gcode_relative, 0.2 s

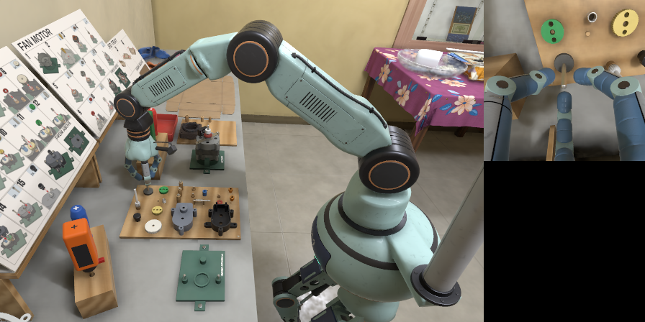R 569 -184 63, 0 0 -100, 63 77 0, 25, tips 0 -20 147, 17 10 147, -17 10 147. Base. Camera 357 527 671, -9 -80 -60, -100 5 8

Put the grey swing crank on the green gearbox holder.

G91 G1 X0.0 Y0.0 Z0.0 A0.0 B0.0 C0.0 S14.5
M100 (thumb) 0.0 6.2 -0.1
M100 (index) -4.3 -2.1 -0.1
M100 (middle) 4.3 -3.1 -0.1
